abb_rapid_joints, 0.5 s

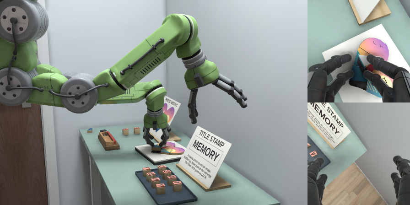R joints 17 -10 79 59 147 126 156, 588 -304 1089, 48 5 -88, 74 -56 37, 126, tips 18 -74 147, 18 74 147, -18 74 147, -18 -74 147. L joints -16 -5 60 37 117 108 -40, 558 182 857, 17 44 -88, 93 -37 -1, 27, tips 18 22 147, 18 -22 147, -18 -17 149, -18 18 149. Torso joints 756. Base. Camera 103 -1279 1337, 29 94 -21, 96 -29 -2
T_ROB_R: MoveAbsJ [17.2,-9.6,79.0,58.9,146.6,126.5,156.0], vmax, fine, tool0;
T_ROB_R: g_MoveTo 126.1;
T_ROB_R: Set_thumb [18.4,-73.8,146.7];
T_ROB_R: Set_index [18.4,73.7,146.7];
T_ROB_R: Set_middle [-18.4,73.7,146.7];
T_ROB_R: Set_ring [-18.4,-73.6,146.7];
T_ROB_L: MoveAbsJ [-16.3,-4.6,59.5,36.5,117.1,108.0,-40.3], vmax, fine, tool0;
T_ROB_L: g_MoveTo 27.4;
T_ROB_L: Set_thumb [18.4,21.8,146.8];
T_ROB_L: Set_index [18.4,-21.6,146.7];
T_ROB_L: Set_middle [-18.4,-17.0,148.9];
T_ROB_L: Set_ring [-18.4,17.6,148.7];
Set_torso [755.8];
Set_base [0.0,0.0,0.0];

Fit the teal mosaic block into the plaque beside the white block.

T_ROB_L: MoveAbsJ [-16.2,-3.6,58.2,36.1,117.7,106.9,-39.5], vmax, fine, tool0;
T_ROB_L: Set_thumb [18.4,21.3,146.7];
T_ROB_L: Set_index [18.4,-21.8,146.3];
T_ROB_L: Set_middle [-18.4,-0.9,143.2];
T_ROB_L: Set_ring [-18.4,1.4,142.4];
Set_base [0.0,0.1,0.0];
